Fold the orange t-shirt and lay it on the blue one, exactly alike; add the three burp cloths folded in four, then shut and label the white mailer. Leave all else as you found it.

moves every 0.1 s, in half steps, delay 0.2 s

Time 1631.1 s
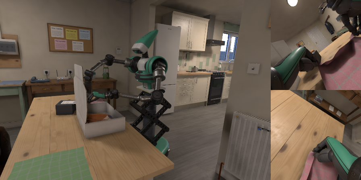C512 R382590583501593463459535584000t514548622i522552626m505548625r488547622l472549609e429507651 L407589536431572488571570512000t513452624i522449626m504452626r487453622l472451609e541574529

R489506495499502506500e498518499 L489508495498492508500e489528545
R490506494497502505500e498516499 L489508495499492506500
R490506494e501512498 L489506495499492506500
R491504495498500503500e499512497 L492504498499494506500
L497504498
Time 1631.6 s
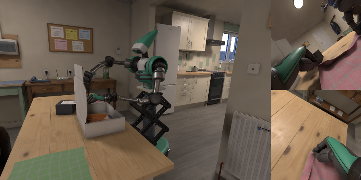C512 R379592582496592461459534584000t514548622i522552626m505548625r488547622l472549609e428512651 L403592534427566481564575517000t513452624i522450626m504452626r487453622l472451609e539581540

L500500500500498500500
hold
R500500500 L500498500
hold
hold
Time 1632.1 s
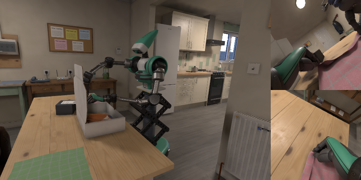C512 R378593581495591460458535584000t514548622i522552626m505548625r488547622l472549609e428513650 L402592533426564479562576518000t513452624i522450626m504452626r487453622l472451609e538583545

R502494501 L502494501500502500500
R505488503501500498500 L506486501500504496500
R509482505502500497500 L510480503501506494500
R509480505503500495500 L511482505502508492500
R510482506503498495500 L513482506502508492500
R512482507502498497500 L515480507502508492500
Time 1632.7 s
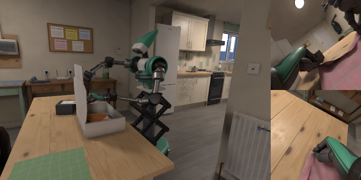C512 R379591581496592460459535584000t514548622i522552626m505548625r488547622l472549609e428512651 L403590534427566481564575517000t513452624i522450626m504452626r487453622l472451609e538581540

R513482506502498497500 L515480507501510491500
R515482507503498495500 L516482508502510489500
R516484508503498495500 L518482509502510489500
R517484510503498495500 L518482509502512489500
R519486511504498493500 L520484510502512489500
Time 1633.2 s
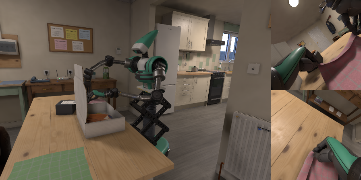C512 R382586583501593463459534584000t514548622i522552626m505548625r488547622l472549609e428509653 L407585536432572488571569512000t513452624i522450626m504452626r487453622l472451609e541572527

R522486511504498493500 L523484512502512489500
R525488513503498495500 L525484513501512487500
R526488516501498494500 L527486514501512487500
R526490516502498492500e499484513 L528488515501512487500
R526492516504498493500 L528490515501514487500
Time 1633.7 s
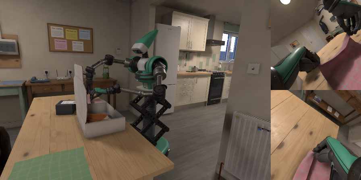C512 R388582586506594466459534585000t514548622i522552626m505548625r488547622l472549609e427506657 L413581539439579496579561505000t513452624i522450626m504452626r487453622l472451609e543561517

R527496514504496493500 L528494512501514487500
R527500514503498495500 L528500512501512487500
R528504515503498495500 L528504515501510487500
R527508517503498495500 L527506517499510486500
R527512517501498494500 L526510516498512487500
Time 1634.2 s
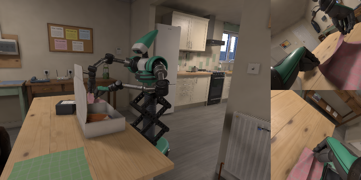C512 R395581590512594468459534585000t514548622i522552626m505548625r488547622l472549609e427503661 L421580543449586503586551495000t513452624i522450626m504452626r487453622l472451609e546550510

R526514516501498494500 L526514516498512487500
R525514513503498495500 L526514516498510487500
R525514513 L525514513498508487500
R523516512504500498500 L522514513500508488500
R521516512 L521516512499506490500
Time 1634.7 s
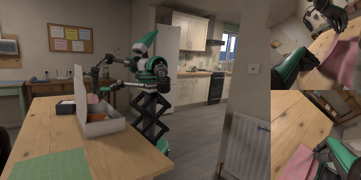C512 R403584594517594471459534585000t514548622i522552626m505548625r488547622l472549609e426504665 L429583547460592506590540486000t513452623i522450626m504452626r487453622l472451609e548544508

R520516510503498499500 L520518510498506492500
R517516510503498499500 L519518511498506492500
R517518510503500499500e501498498 L519516511500506493500e502490497
R518518509503500499500 L519518511500504493500
R516514508 L517516510499504495500
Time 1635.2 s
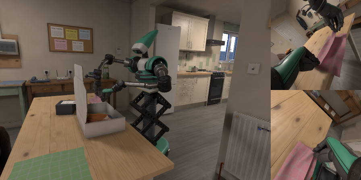C512 R408588597518595473458532585000t514548622i522552626m505548625r488547622l472549609e425505666 L435588550469595506593532480000t513452623i522450626m504452626r487453622l472451609e549543507

R516514508503500502500 L515516509499502495500
R515514509 L515514509
R514512508504500500500 L515514509499500497500
R515512507504500500500 L514512508499502495500
R513512506 L512512507
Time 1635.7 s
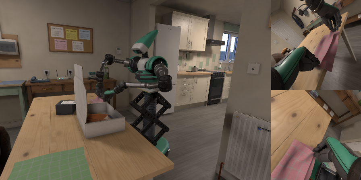C512 R413593600518595476458530586000t514548622i522552626m505548625r488547622l472549609e425505666 L440593553474596506594527477000t513452623i522450626m504452626r487453622l472451609e550542507

R509508505502500501500 L509508505
hold
hold
hold
L503500502
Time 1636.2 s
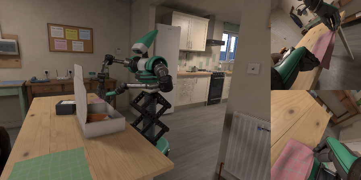C512 R415596601517596478458527587000t514548622i522552626m505548625r488547622l472549609e425506666 L442595555476597506594525476000t513452623i522450626m504452626r487453622l472451609e551542507

R501500503 L506500506
L508500507
R500500504 L508500510
R500500504 L510500511
R501500505 L508500510498498499500
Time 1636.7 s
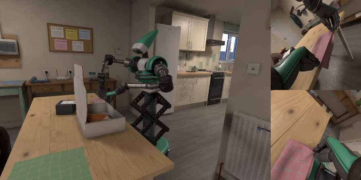C512 R416596601517596478458527587000t514548622i522552626m505548625r488547622l472549609e425506666 L444595556476597506594525476000t513452623i522450626m504452626r487453622l472451609e552542507

R501500505499500502500 L508500510
L508502510
R501500503 L509502508
R501500503 L506500506
L503500502
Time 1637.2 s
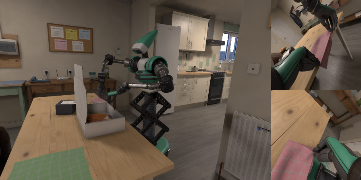C512 R416596602516596477458527586000t514548622i522552626m505548625r488547622l472549609e425506667 L446596558477597505594524477000t513451623i522450626m504452626r487453622l472451609e553543507

L502500501
hold
hold
Rt505526485i497479490m500493495r500502500l500502501
Rt503507496i498494497m499505500r499511501l499508501
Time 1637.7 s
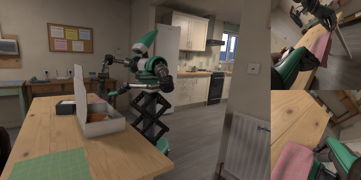C512 R416596603516596477458527586000t514548622i522552626m505548625r488547622l472549609e425506667 L447596559477597505594524477000t513451623i522450626m504452626r487453622l472451609e553543507

Rt501484502i500511500m500516500r499519500l499519501
Rt502476503i500515500m500518501r500516500l500520500
Rt503472503i499518500m500515501r501509499l501514499
Rt501484501i499511499m500508500r501507500l501507499
Rt500495500i500503499r500505500l501502499
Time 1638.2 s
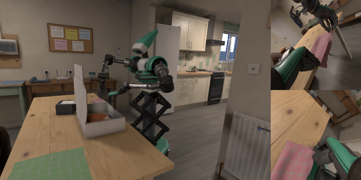C512 R416596603516596477458527586015t515533624i522563626m504563625r487564622l471568610e425506667 L447596559477597505594524477000t513451623i522450626m504452626r487453622l472451609e553543507

Rt499501500
Ri500499500
hold
Rt500501500
hold
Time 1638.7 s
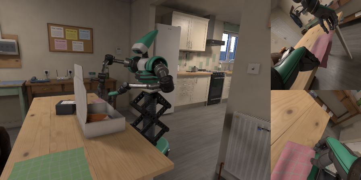C512 R416596603516596477458527586030t515524625i521569625m504568625r487569622l472571609e425506667 L447596559477597505594524477000t513451623i522450626m504452626r487453622l472451609e553543507

R500498500
hold
R500496500
hold
R499496502
R499494502
R501490503
R500486504
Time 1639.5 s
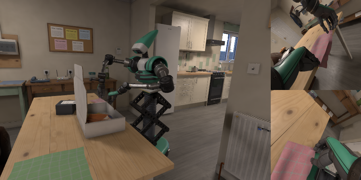C512 R415595603516596477458527586029t515525624i521569625m504568625r487569622l472571609e425506668 L447596559477597505594524477000t513451623i522450626m504452626r487453622l472451609e553543507

R497480505
R497474505
R498466508
R497460512
R499466509
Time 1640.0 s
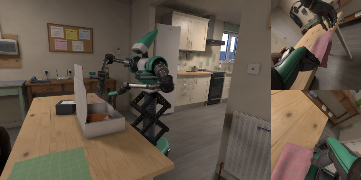C512 R415591604516596477458528586029t515525624i521569625m504568625r487569622l472571609e425504670 L447596559477597505594524477000t513451623i522450626m504452626r487453622l472451609e553543507

R500484504
hold
hold
hold
R501498503502494504500t500495500i500505500m500506500r500506500l500506500e502492497
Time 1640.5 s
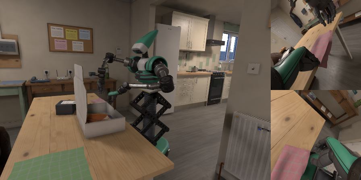C512 R415584606516596477458527586029t515525624i521569625m504568625r487569622l472571609e426501673 L447596559477597505594524477000t513451623i522450626m504452626r487453622l472451609e553543507

R501496503505488508500t500489500i500511500m500512500r500511500l501509500
R499494502506484509500t500486500i500514500m500514500r500512500l501511500
R498494503506484509500i500510500r500510500
R500494504507482511500
R500494504507482511500l499503500
